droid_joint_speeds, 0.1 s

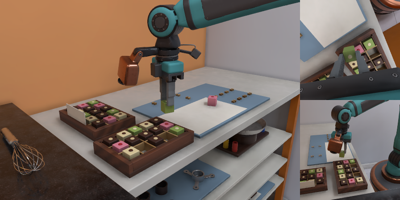R joints -37 1 104 -1 75 -50, 538 357 111, 1 0 -100, -100 5 -1, 29. Camera -91 720 371, 85 -41 -34, -45 -89 -3

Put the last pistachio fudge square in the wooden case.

[-0.38, 0.03, -0.03, 0.01, 0.00, -0.13, 0.75]
